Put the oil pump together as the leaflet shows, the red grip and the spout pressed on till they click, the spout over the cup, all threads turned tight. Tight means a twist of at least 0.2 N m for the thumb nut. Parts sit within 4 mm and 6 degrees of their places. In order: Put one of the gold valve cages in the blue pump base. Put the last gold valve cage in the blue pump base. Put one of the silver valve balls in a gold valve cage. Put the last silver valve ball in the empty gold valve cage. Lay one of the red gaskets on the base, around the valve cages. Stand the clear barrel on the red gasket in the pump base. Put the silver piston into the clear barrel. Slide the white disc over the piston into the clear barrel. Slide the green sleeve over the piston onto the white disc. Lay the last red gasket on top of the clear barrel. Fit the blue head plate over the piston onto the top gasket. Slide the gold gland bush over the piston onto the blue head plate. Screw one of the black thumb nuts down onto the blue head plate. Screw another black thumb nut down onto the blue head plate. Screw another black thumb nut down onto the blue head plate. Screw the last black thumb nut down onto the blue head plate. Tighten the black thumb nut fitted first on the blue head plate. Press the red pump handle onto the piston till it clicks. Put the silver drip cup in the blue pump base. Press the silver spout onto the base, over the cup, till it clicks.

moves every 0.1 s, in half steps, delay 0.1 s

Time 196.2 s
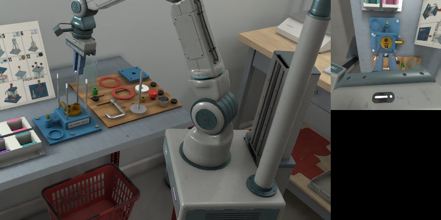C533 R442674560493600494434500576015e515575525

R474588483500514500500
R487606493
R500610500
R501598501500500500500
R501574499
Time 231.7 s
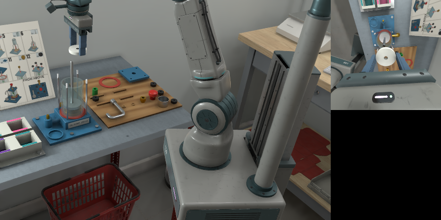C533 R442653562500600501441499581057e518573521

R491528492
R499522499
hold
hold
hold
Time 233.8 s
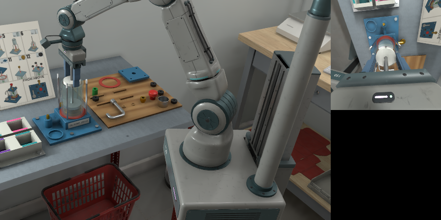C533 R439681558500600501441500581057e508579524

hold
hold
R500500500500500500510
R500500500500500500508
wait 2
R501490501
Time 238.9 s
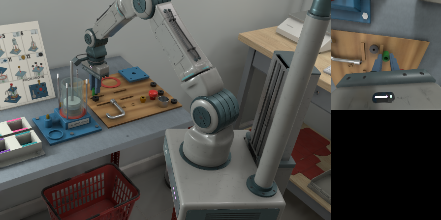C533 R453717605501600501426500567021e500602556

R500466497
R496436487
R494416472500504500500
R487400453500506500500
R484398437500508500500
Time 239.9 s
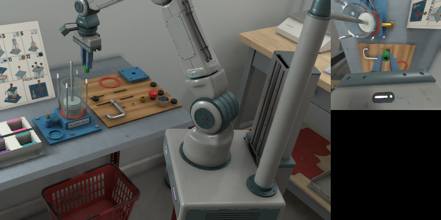C533 R447678584501600501433500574021e509582536

R479398430500508500500
R479398430500508500500
R481400431500508500500
R482414438497508500500
R485432449497508500500
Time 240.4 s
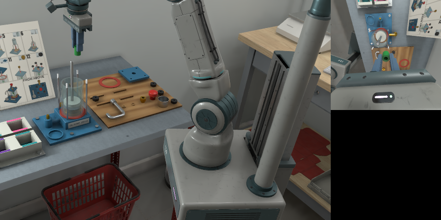C533 R442652567500600502439499579021e516575524

R490466462
R491496472500504500500
R496520484
R497526494
R500520500
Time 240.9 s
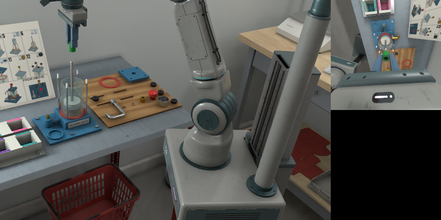C533 R440647559500600501442499581021e517573520

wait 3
R500500500
hold
hold
R499514499
R497528497500500497500
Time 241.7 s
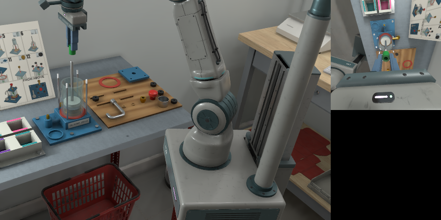C533 R440650559500600501442499581021e517574520

R497536497
R497532500
R500526500
R500524500
R500536500
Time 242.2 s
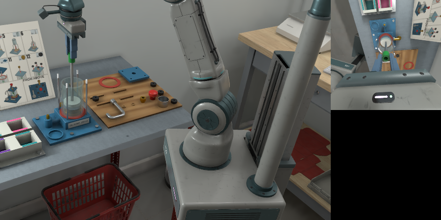C533 R439658559501600501442500581021e515575521

R500552500
R500566500
R500572500
R500572500
R500566500
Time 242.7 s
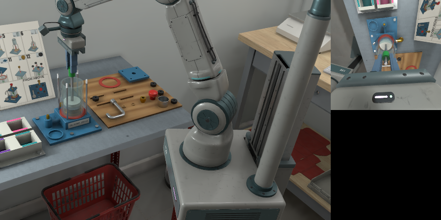C533 R439672559502600501442500581021e511577522

R501550499
R501532499
R500514500
hold
hold
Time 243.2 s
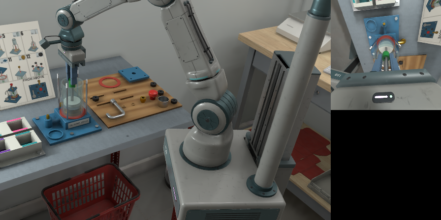C533 R439682558501600501442500581021e507579524

hold
R500500500
hold
hold
R500500500500500500508
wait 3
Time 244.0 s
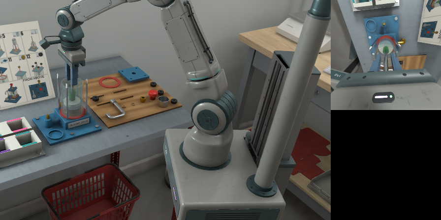C533 R439682558501600501442500581029e507579524

R500490500
R500472500
R500444500
R500418500
R500402500
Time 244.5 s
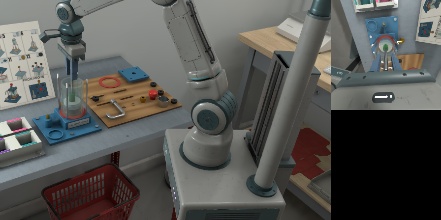C533 R439674559501600501442500581029e509578523

R500400500
R503420506
R507452518
R515496542
R522536569
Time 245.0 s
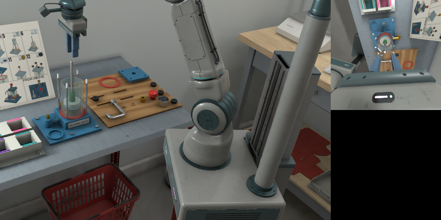C533 R440656561501600501442500581029e515575521

R529566590500500500540
R534580600500500500540
R537584606500500500540
R535584604500500500534
R534584606
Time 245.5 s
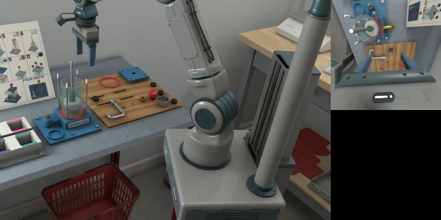C533 R448673584502600500441501581100e511579531

R535584604501500501500
R537584606
R535584607
R535584607
R534584606
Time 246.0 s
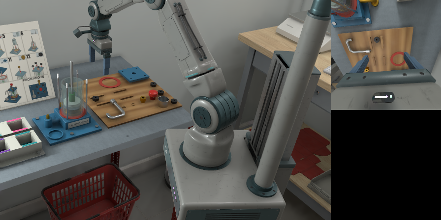C533 R457694610501600500441501581103e506591549

R534582597
R531576586500500503500
R522562566
R515544542
R504526518
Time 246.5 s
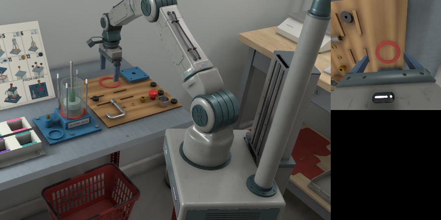C533 R464712630500600500441501581103e506608567

R501510507
hold
hold
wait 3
R500508497
R500520497501500499500
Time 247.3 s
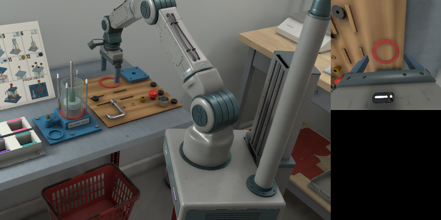C533 R465715633500600500441500581103e505611569

R501530499
R500532500
R501526501
R500518500
R500508500
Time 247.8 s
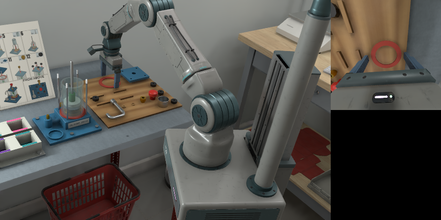C533 R465721633501600500441500581103e504614570

hold
hold
R500500500500500500485
hold
hold
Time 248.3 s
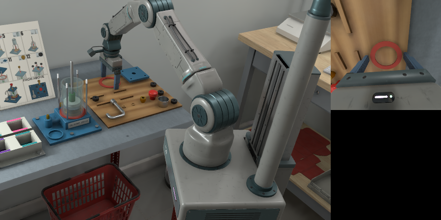C533 R465722633501600501441500581091e504615571

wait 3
R500484500
R499464496
R494436480
R487420459
R477408432
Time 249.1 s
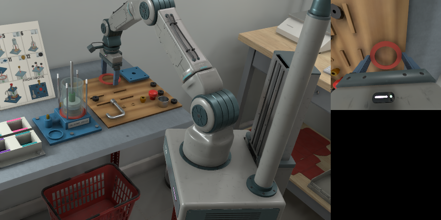C533 R464716632501600501441500581091e505611568

R471408413499500499500e499426426
R468410401
R468412399
R468412401
R468410401
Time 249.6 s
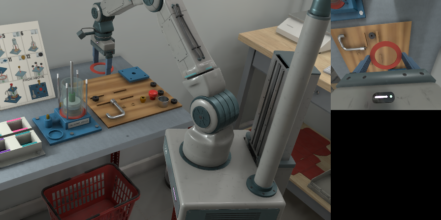C533 R458696613501600501441500581091e506592551

R468410401
R468410401
R468412401
R466412403
R466412403
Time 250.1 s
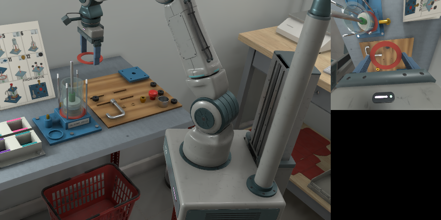C533 R450673589501600501442500581091e512580533

R468414404
R472434411499500501500
R475464423
R482514444
R487558465
